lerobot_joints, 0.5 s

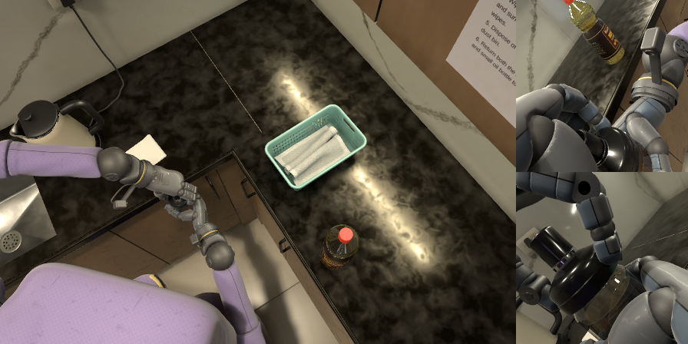R joints 9 5 -30 116 34 -31 64, 451 43 114, 11 99 -6, 99 -11 -1, 18, tips 17 18 105, 26 51 105, 7 51 105. L joints 123 25 -119 107 118 -31 -13, 448 11 168, 0 -1 -100, -19 98 -1, 46, tips 19 -8 106, 26 -70 107, 7 -70 107. Torso joints 330. Camera 203 -340 1108, 35 17 -92, 24 -97 -8
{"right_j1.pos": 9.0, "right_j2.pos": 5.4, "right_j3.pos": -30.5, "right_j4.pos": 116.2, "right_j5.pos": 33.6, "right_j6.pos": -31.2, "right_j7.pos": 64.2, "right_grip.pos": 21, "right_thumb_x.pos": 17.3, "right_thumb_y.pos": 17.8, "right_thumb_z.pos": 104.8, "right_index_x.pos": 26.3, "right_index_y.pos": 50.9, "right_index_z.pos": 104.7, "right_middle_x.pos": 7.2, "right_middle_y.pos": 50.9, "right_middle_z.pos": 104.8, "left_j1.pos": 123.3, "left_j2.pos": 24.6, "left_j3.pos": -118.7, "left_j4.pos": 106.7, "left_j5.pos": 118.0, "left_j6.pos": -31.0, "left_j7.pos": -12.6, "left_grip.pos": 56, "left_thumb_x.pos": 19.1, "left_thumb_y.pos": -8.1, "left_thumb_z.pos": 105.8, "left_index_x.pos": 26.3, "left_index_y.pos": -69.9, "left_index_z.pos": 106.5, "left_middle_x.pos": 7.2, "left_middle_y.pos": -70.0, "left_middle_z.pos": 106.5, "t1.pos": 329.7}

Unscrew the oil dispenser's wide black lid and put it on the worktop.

{"right_j1.pos": 8.6, "right_j2.pos": 5.3, "right_j3.pos": -30.4, "right_j4.pos": 116.3, "right_j5.pos": 33.2, "right_j6.pos": -31.0, "right_j7.pos": 64.1, "right_grip.pos": 3, "right_thumb_x.pos": 18.3, "right_thumb_y.pos": 37.0, "right_thumb_z.pos": 101.2, "right_index_x.pos": 26.3, "right_index_y.pos": 35.3, "right_index_z.pos": 97.5, "right_middle_x.pos": 7.2, "right_middle_y.pos": 45.3, "right_middle_z.pos": 103.5, "left_j1.pos": 147.3, "left_j2.pos": 5.4, "left_j3.pos": -144.9, "left_j4.pos": 114.9, "left_j5.pos": 101.0, "left_j6.pos": -4.0, "left_j7.pos": 41.4, "left_grip.pos": 38, "left_thumb_x.pos": 20.1, "left_thumb_y.pos": -45.1, "left_thumb_z.pos": 95.8, "left_index_x.pos": 26.3, "left_index_y.pos": -43.4, "left_index_z.pos": 97.5, "left_middle_x.pos": 7.2, "left_middle_y.pos": -54.4, "left_middle_z.pos": 103.5, "t1.pos": 330.6}
